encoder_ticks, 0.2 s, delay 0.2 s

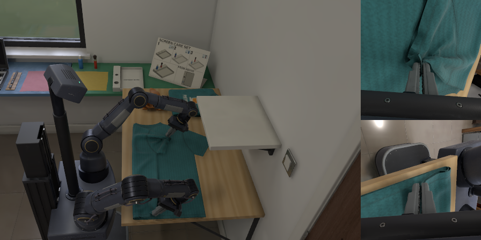R joints 6 36 13 92 -17 95 -68, 362 -204 832, -64 2 -77, -77 3 64, 3. L joints 2 46 -8 60 -17 102 84, 487 311 845, -51 1 -86, -86 4 51, 4. Torso joints 369. Base. Camera 223 -1093 2172, 17 74 -64, 98 -15 9
2119,2463,2197,3097,1853,3132,1276,3,2075,2574,1956,2734,1851,3212,3006,4,369,0,0,2048

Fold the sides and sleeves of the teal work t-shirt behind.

2121,2500,2193,3064,1857,3172,1263,5,2080,2613,1951,2685,1855,3254,3008,0,369,0,0,2048
